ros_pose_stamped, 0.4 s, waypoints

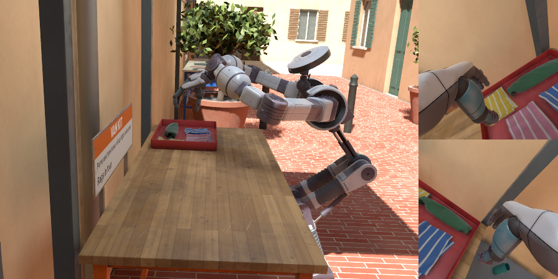R 805 -193 1054, 14 1 -99, 99 8 14, 80, tips 21 8 154, 30 108 155, 6 108 155. L 821 189 1053, 12 0 -99, -99 4 -12, 79, tips 21 -9 153, 30 -108 155, 6 -108 154. Base. Camera 724 2383 1459, -1 -97 -26, -100 0 4
right_pose: {position: {x: 0.8046, y: -0.1934, z: 1.0544}, orientation: {x: 0.676, y: 0.733, z: 0.051, w: 0.051}}
right_gripper: {position: 0.0799}
right_thumb: {thumb_x: 0.0209, thumb_y: 0.0082, thumb_z: 0.1538}
right_index: {index_x: 0.0296, index_y: 0.1084, index_z: 0.1551}
right_middle: {middle_x: 0.0062, middle_y: 0.1085, middle_z: 0.1548}
left_pose: {position: {x: 0.8208, y: 0.1888, z: 1.0530}, orientation: {x: -0.693, y: 0.718, z: -0.041, w: 0.045}}
left_gripper: {position: 0.0790}
left_thumb: {thumb_x: 0.0211, thumb_y: -0.0085, thumb_z: 0.1532}
left_index: {index_x: 0.0297, index_y: -0.1079, index_z: 0.1546}
left_middle: {middle_x: 0.0056, middle_y: -0.1079, middle_z: 0.1544}
base: {forward: 0.0000, left: 0.0000, turn_left: 0.000}

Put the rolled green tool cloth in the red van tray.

right_pose: {position: {x: 0.7523, y: -0.2365, z: 1.0765}, orientation: {x: 0.660, y: 0.745, z: 0.069, w: 0.063}}
right_gripper: {position: 0.0842}
right_thumb: {thumb_x: 0.0209, thumb_y: 0.0059, thumb_z: 0.1538}
right_index: {index_x: 0.0296, index_y: 0.1101, index_z: 0.1550}
right_middle: {middle_x: 0.0062, middle_y: 0.1102, middle_z: 0.1549}
left_pose: {position: {x: 0.7811, y: 0.2361, z: 1.0777}, orientation: {x: -0.682, y: 0.727, z: -0.055, w: 0.058}}
left_gripper: {position: 0.0840}
left_thumb: {thumb_x: 0.0211, thumb_y: -0.0059, thumb_z: 0.1532}
left_index: {index_x: 0.0297, index_y: -0.1103, index_z: 0.1546}
left_middle: {middle_x: 0.0056, middle_y: -0.1095, middle_z: 0.1544}
base: {forward: 0.0001, left: 0.0001, turn_left: 0.000}
